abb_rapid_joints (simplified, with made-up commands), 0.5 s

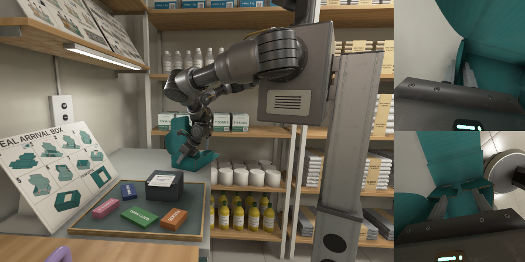R joints 86 19 -112 77 -66 1 54, 569 -186 74, 0 0 -100, -99 -11 0, 60. L joints 81 -7 -123 80 -60 -38 6, 572 10 44, 57 6 -82, 10 -99 0, 18. Torso joints 866. Base. Camera -81 819 396, 55 -81 -18, -83 -56 1
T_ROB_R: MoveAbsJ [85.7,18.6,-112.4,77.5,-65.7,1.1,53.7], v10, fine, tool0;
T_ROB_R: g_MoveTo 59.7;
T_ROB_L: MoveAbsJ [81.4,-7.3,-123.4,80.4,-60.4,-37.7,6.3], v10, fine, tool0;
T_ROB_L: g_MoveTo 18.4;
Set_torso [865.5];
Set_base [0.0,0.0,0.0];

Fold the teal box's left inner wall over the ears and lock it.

T_ROB_R: MoveAbsJ [84.4,18.2,-113.0,75.4,-65.0,1.6,52.4], v20, fine, tool0;
T_ROB_R: g_MoveTo 62.7;
T_ROB_L: MoveAbsJ [80.5,-7.0,-124.5,79.0,-58.8,-37.9,4.8], v20, fine, tool0;
T_ROB_L: g_MoveTo 0.2;
Set_torso [864.0];
